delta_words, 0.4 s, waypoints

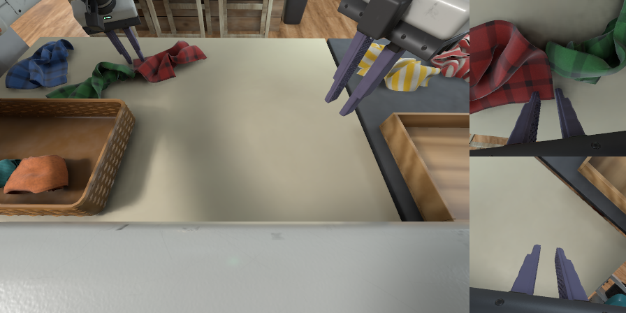R 189 238 252, 0 100 0, 50 0 -87, 26. L -312 348 559, -8 95 30, -94 3 -33, 26. Base. Head 0 60. Camera 1144, 0 87 50, 100 0 0

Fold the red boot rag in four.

R right 0 tipaway 0 L right 2 down 2 away 1 tipaway 1 tipright 1 close 5 B500500500
